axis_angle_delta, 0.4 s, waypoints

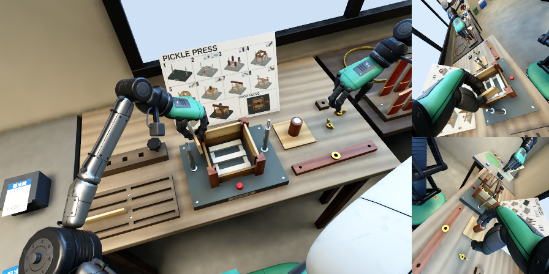R 494 -297 197, 0 0 -100, -4 100 0, 43, tips 15 18 125, 24 76 126, 6 76 126, -10 40 66, -22 39 60. L 488 165 243, -1 1 -100, -12 99 1, 4, tips 15 -35 124, 24 -54 125, 6 -54 125, -10 -42 56, -22 -42 51. Base. Camera 70 182 796, 59 -6 -81, -24 -97 -10

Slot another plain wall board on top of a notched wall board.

right position: 0.0 0.0 0.0; thumb: 0.0 0.0 0.0; little: 0.0 0.0 0.0
left position: -0.2 -2.5 -6.7; rotation: -0.04 -0.03 -1.00 6.4; gripper: 0.0; thumb: 0.1 -0.9 -0.3; index: -0.1 0.4 -0.1; middle: 0.0 0.6 -0.3; ring: 0.0 0.1 0.0; little: 0.0 0.0 0.0
base: 0.0 0.0 0.0
